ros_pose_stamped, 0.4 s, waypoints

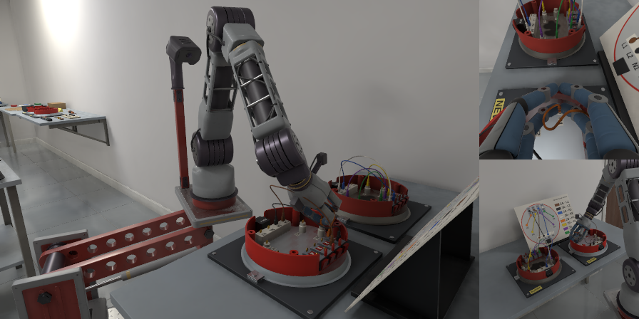R 463 -453 76, 63 24 -74, 37 -93 1, 0, tips 18 -8 147, 18 8 147, -18 8 146, -18 -7 146. Base. Camera 23 -1037 414, 34 90 -27, 93 -36 -2
pose: {position: {x: 0.4635, y: -0.4527, z: 0.0762}, orientation: {x: -0.915, y: -0.175, z: -0.358, w: 0.065}}
gripper: {position: 0.0001}
thumb: {thumb_x: 0.0182, thumb_y: -0.0080, thumb_z: 0.1465}
index: {index_x: 0.0184, index_y: 0.0081, index_z: 0.1468}
middle: {middle_x: -0.0184, middle_y: 0.0078, middle_z: 0.1456}
ring: {ring_x: -0.0184, ring_y: -0.0066, ring_z: 0.1457}
base: {forward: 0.0000, left: 0.0000, turn_left: 0.000}

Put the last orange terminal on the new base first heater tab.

pose: {position: {x: 0.4649, y: -0.4510, z: 0.0588}, orientation: {x: -0.914, y: -0.177, z: -0.357, w: 0.072}}
gripper: {position: 0.0002}
thumb: {thumb_x: 0.0182, thumb_y: -0.0082, thumb_z: 0.1461}
index: {index_x: 0.0184, index_y: 0.0080, index_z: 0.1468}
middle: {middle_x: -0.0184, middle_y: -0.0430, middle_z: 0.0959}
ring: {ring_x: -0.0184, ring_y: 0.0431, ring_z: 0.0961}
